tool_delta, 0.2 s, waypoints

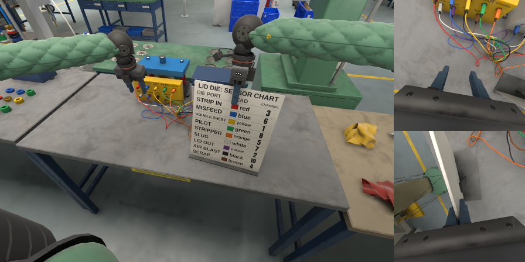R 132 378 526, -6 98 -20, 32 21 93, 4. L -257 446 697, 4 98 19, 98 0 -20, 49. Base. Head 19 45. Camera 668, 0 71 71, 100 0 0

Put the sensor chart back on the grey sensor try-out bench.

R501500502500500500496 L500500500 B500500500
